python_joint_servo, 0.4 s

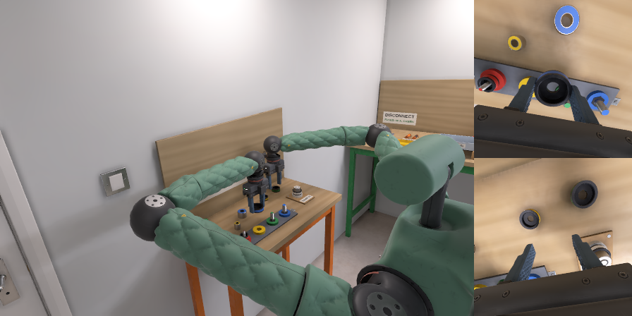R joints 114 49 -105 104 -75 89 -126, 762 -254 83, -1 0 -100, -2 -100 0, 62. L joints 110 27 -97 109 -73 86 -99, 669 -33 86, 0 0 -100, 1 -100 0, 55. Torso joints 482. Base. Camera -59 674 673, 72 -61 -33, -67 -74 -9
right.servo_j([1.981, 0.861, -1.833, 1.821, -1.302, 1.557, -2.203])
right.gripper.move(0.062)
left.servo_j([1.928, 0.470, -1.698, 1.902, -1.265, 1.504, -1.727])
left.gripper.move(0.055)
torso.move(0.482)
base.move(0.000, 0.000, 0.000)

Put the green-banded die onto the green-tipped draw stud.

right.servo_j([1.931, 0.890, -1.848, 1.700, -1.361, 1.545, -2.375])
left.servo_j([1.935, 0.320, -1.671, 1.863, -1.243, 1.486, -1.616])
left.gripper.move(0.045)
torso.move(0.484)
